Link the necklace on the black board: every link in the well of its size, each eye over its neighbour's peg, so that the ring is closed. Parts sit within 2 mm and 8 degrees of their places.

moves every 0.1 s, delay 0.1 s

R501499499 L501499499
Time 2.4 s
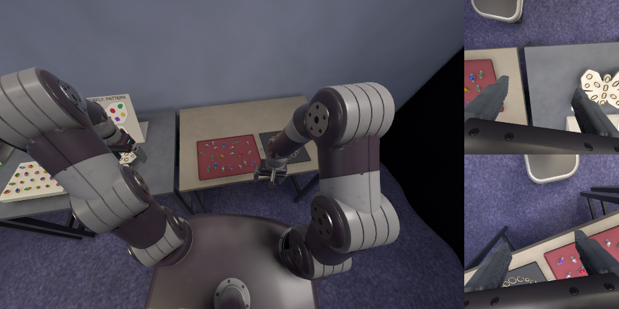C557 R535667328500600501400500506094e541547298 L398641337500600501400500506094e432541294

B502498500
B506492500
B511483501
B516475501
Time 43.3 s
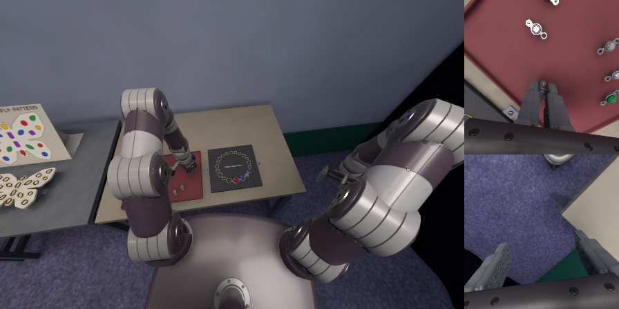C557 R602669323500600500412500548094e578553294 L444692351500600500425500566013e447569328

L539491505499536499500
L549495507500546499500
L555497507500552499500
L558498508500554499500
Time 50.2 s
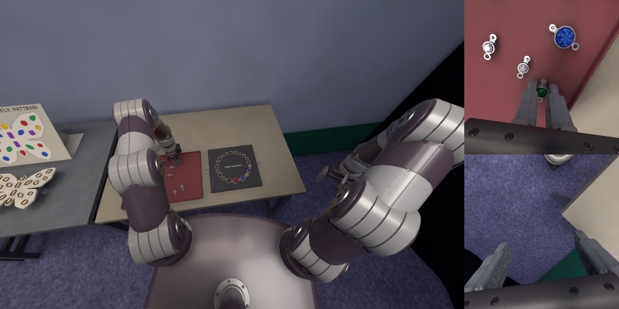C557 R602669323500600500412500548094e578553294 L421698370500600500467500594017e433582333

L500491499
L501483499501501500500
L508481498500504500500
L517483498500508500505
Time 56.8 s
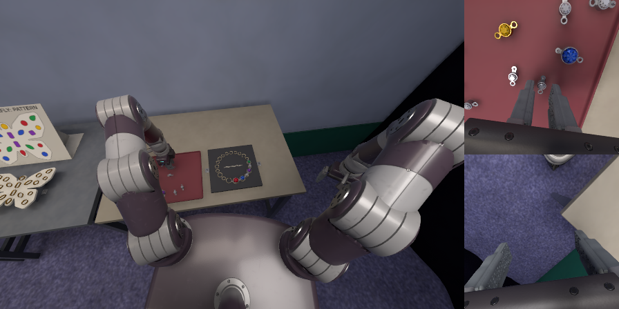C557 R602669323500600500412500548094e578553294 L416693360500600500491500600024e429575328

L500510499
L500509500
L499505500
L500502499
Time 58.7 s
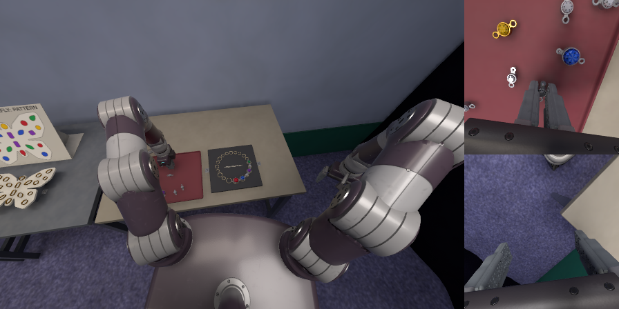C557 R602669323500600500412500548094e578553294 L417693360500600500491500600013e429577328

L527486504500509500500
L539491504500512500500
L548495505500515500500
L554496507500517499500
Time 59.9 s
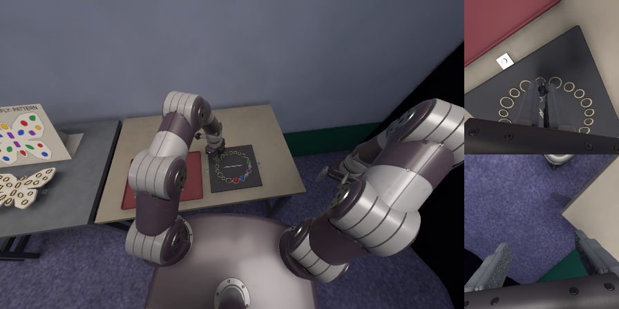C557 R602669323500600500412500548094e577553294 L480688369499600500556501583013e468574330

L557500507500518499500
L555501507500518499500
L551502507501516499500
L544504506501514499500
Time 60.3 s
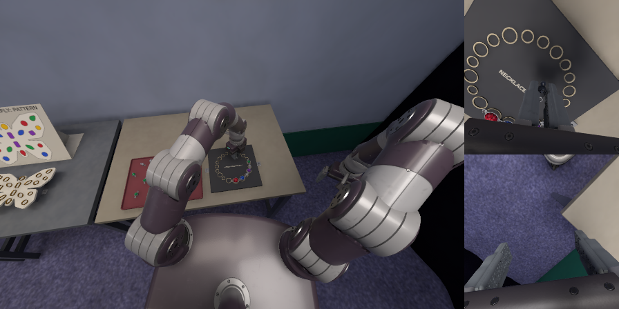C557 R602669323500600500412500548094e577553294 L504688373499600499576501565013e483580329

L532506504500511498500
L520507502500507498500
L509504501501503499500
L502501500
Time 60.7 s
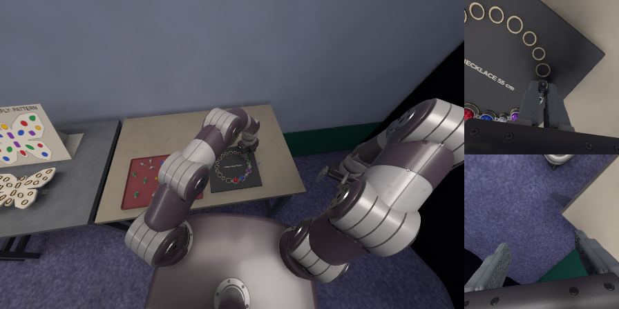C557 R602669323500600500412500548094e577553294 L517691375500600500584500554013e490588329

hold
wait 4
L498499500
hold
L499499499
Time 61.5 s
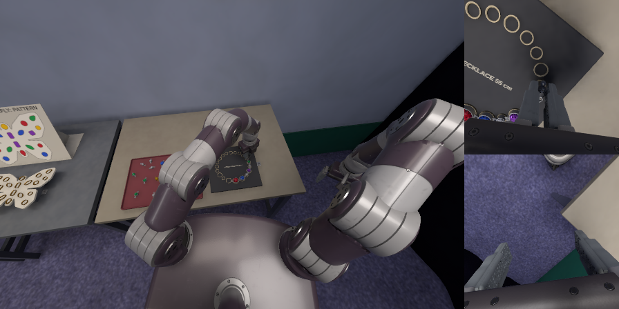C557 R602669323500600500412500548094e577553294 L517691375500600500584500554013e491588329

hold
L499500499
L499504498
L499508497
L499508498
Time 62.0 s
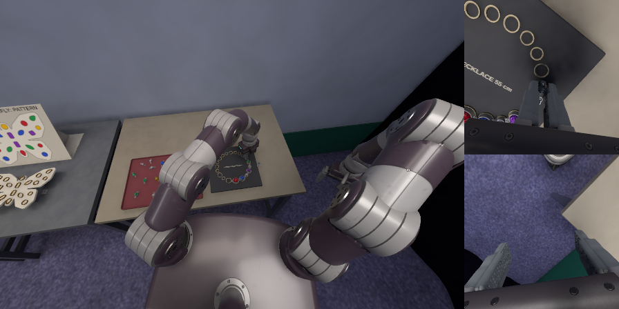C557 R602669323500600500412500548094e577553294 L517692375500600500584500554013e491589329

L499506499
L499503499
L499502499
L499501499
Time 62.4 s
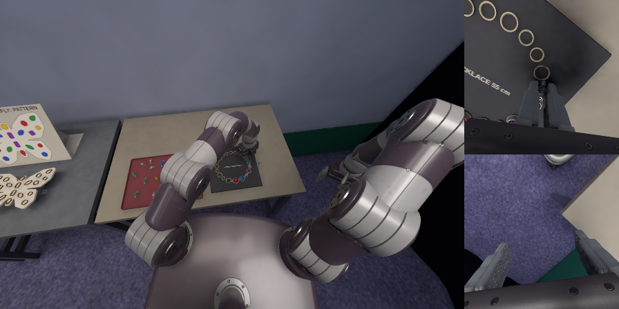C557 R602669323500600500412500548094e577553294 L517695374500600500584500554013e491591330

L499500499500500500514
L499499499500500500507
hold
hold
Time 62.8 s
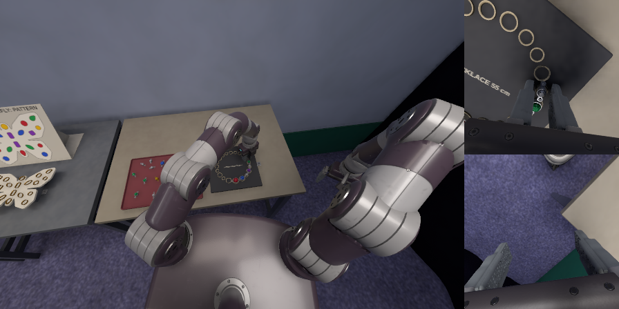C557 R602669323500600500412500548094e577553294 L517695374500600500584500554020e491591330

hold
hold
L499491499
L498484499
L491484497500496500500
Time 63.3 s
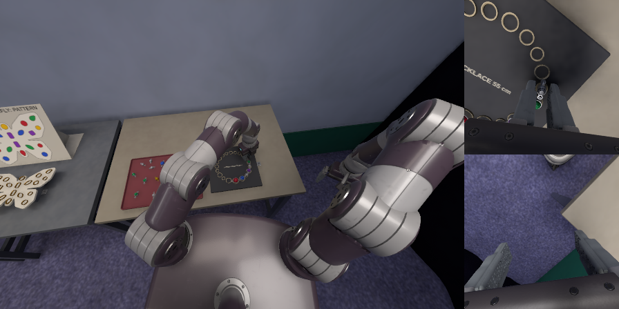C557 R602669323500600500412500548094e577553294 L517693374500600500584500554020e491590329

L482487495500491500507
L471491492500483500500
L459494490500476500500
L449496487500471500500
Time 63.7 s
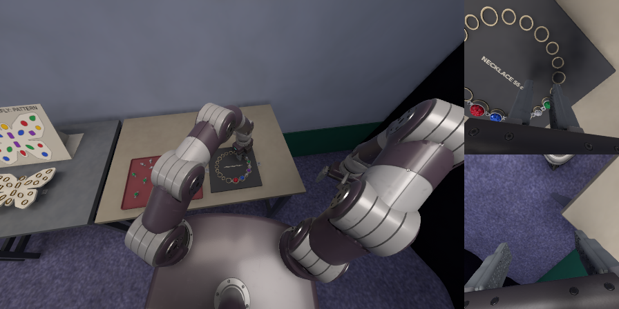C557 R602669323500600500412500548094e577553294 L507688372500600500572500569027e487583328

L443497485500468500500
L440498484499466500500
L439499484499466501500
Re500500500 L440499485500466501500e466487503
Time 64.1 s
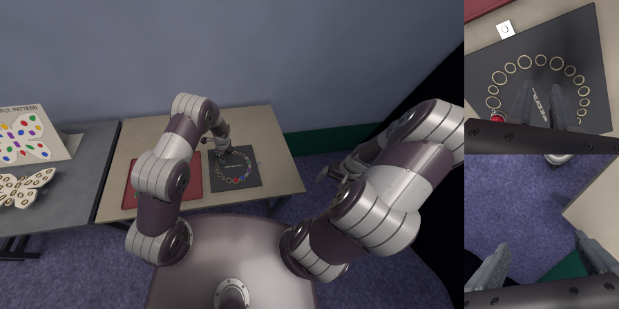C557 R602669323500600500412500548094e577553294 L483688366501600500532499595027e473574328

L440499485500466501500
L440500485499466501500
L440500484499465501500
L440499485500465501500
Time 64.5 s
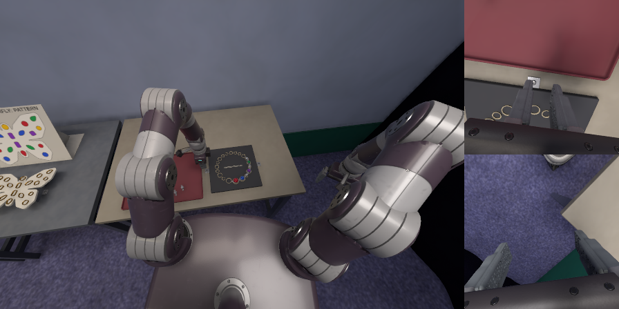C557 R602670323500600500412500548094e578553294 L457689359501600500480500598027e458570328

L439500484500466501500
L440500485499466501500
L441500485499465501500
L440500485499465501500
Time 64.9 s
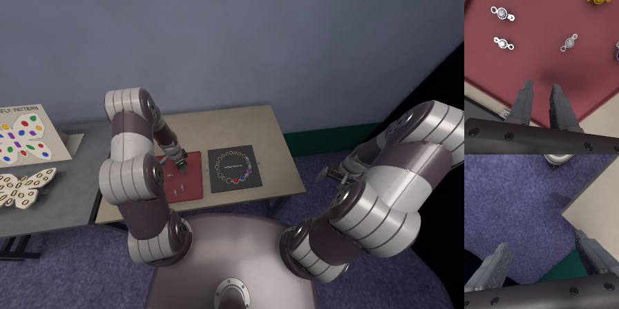C557 R602670323500600500412500548094e578553294 L431689353501600500434501575027e440568325

L440500485500466501500
L440500485500466502500
L441501485499466502500
L446503487499469501500
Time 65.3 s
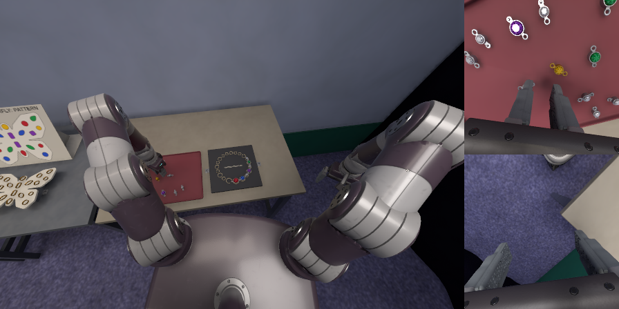C557 R602670323500600500412500548094e578553294 L405689346501600501405501532027e423569320

L453506489500474501500
L465509492500481501500
L477511495500487501500
L489507497
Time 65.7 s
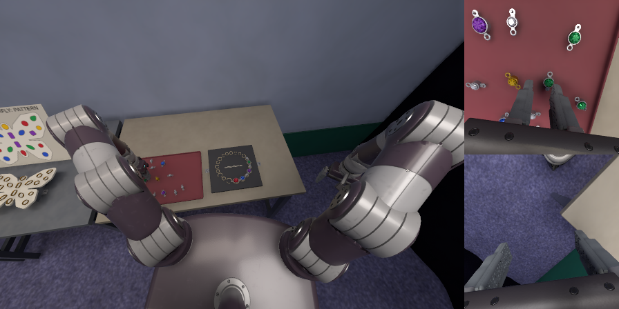C557 R602670323500600500412500548094e578553294 L387692342501600500400501497027e411574316

L497501498500498501500
L500499499
hold
hold
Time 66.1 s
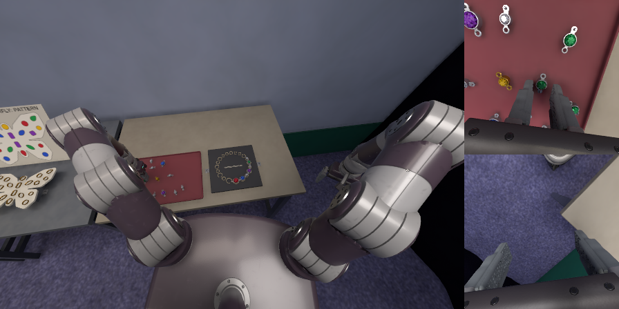C557 R602670323500600500412500548094e578553294 L386693341500600500400500493027e409576316

hold
hold
L501499499
hold
L501499499
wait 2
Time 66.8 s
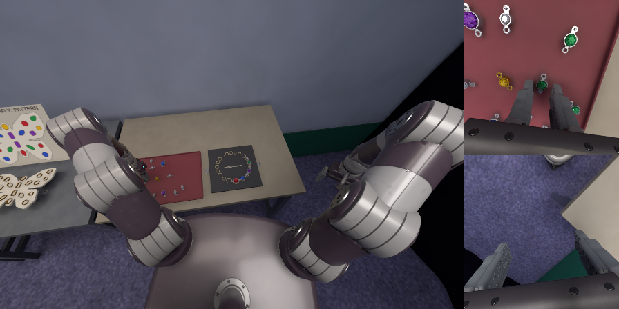C557 R602670323500600500412500548094e578553294 L386693341500600500400500494027e409576316

L500504499
L500508498
L500509498
L500508499
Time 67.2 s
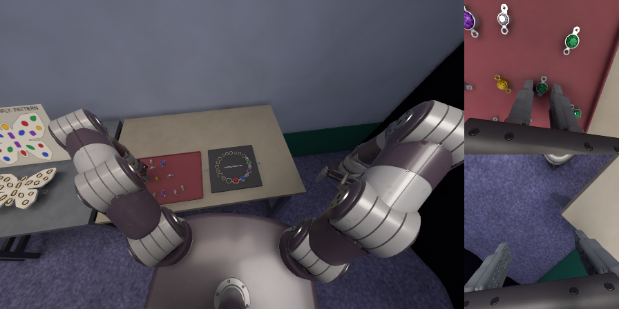C557 R602670323500600500412500548094e578553294 L386696341500600500400500494027e408577316

L500505499
L501502499
hold
hold
